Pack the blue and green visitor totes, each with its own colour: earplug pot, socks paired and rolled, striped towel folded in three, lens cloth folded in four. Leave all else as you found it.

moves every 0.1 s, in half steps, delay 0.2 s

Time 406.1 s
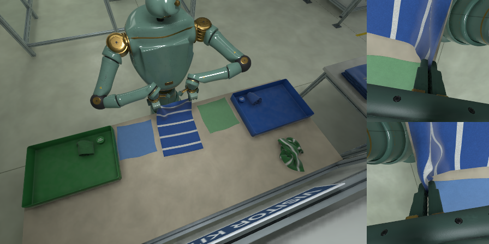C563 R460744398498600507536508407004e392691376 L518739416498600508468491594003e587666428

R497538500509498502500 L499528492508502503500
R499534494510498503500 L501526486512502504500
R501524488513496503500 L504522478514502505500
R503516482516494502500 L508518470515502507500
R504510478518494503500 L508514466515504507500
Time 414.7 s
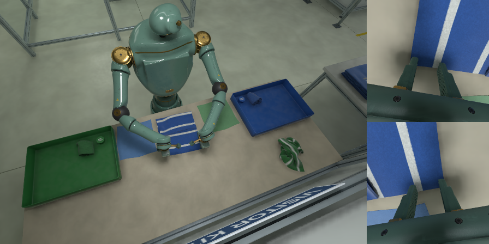C563 R479768330498600507524508403038e418704365 L537768344498600508476492597035e560698409

R501498498500500500495 L502498497
hold
hold
hold
hold
R499506502 L499504502
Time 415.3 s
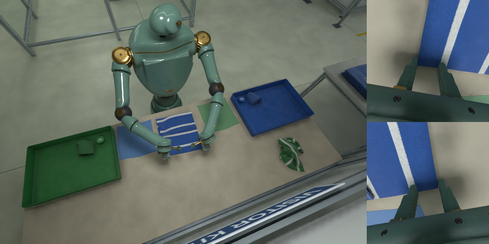C563 R479768327498600508524508403036e422703365 L538768342498600508476492597035e555697406

R499512502 L499512502
R499518502 L500518500
R500518500 L500520500
R500518500 L500518500
R500514500 L500514500
L500508500
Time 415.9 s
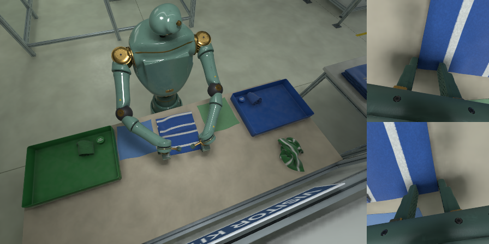C563 R479772328498600508524509403036e423705366 L538772342498600508476492597035e553698406

hold
hold
R499504504500500500495 L499506504500500500495
R498502506 L498504506
R498502509498500499495 L498504509500500500495
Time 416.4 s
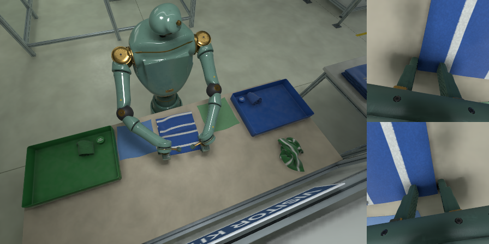C563 R479773328498600508524508403036e424705366 L538773342498600508476492597035e552699406

R498502509 L498504509
R497502508497500500495 L498504509500500500495
R498502506 L498504509
R498502506500500500495 L500504510498500499495
R498502509500500500500 L500502510
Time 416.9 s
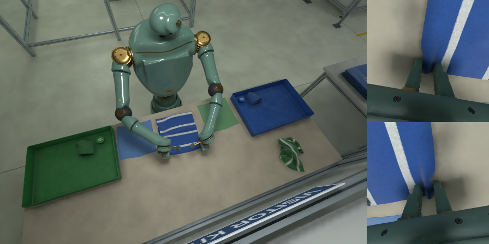C563 R479773329498600506524507403021e421706366 L538773343498600507476493597020e555700407

R498504509497500500495 L498502509500500500495
R497502508 L498502509500500500500
R497504508500500500497 L500502507498500499497
R497504508500500500500 L500502507
R498502506500500500497 L500502507500500500497
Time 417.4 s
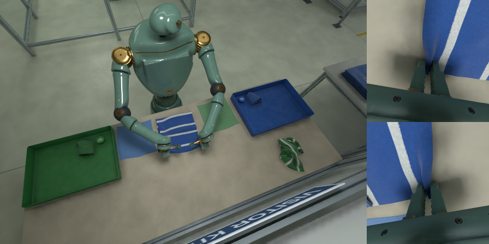C563 R479773330498600505524505403011e419706366 L537773344499600505476494597010e558700409

L499502504
hold
hold
R498498503497500500500 L499494504498500499500
R498490506496500499500 L500486507497502498504
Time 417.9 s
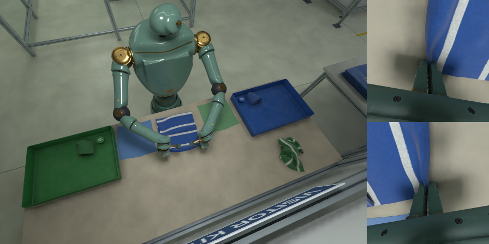C563 R478773331499600505524505403005e419706366 L537773345499600505476495597004e560700410

R497478510491500498500 L499472512494502498500
R495468514490500497500 L495460516491500498500
R495464516490500497500 L494456521490500497500
R495464519491500498500 L493458525490500497500
R495468524491500498500 L492464530491500498500
